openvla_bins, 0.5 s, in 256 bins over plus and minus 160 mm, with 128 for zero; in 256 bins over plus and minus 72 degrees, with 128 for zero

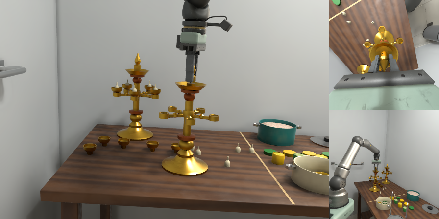R 75 -93 875, -5 97 23, -33 20 -92, 26. Base. Camera 376, 5 -97 -23

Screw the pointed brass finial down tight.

128 128 128 123 229 152 38 128 128 128
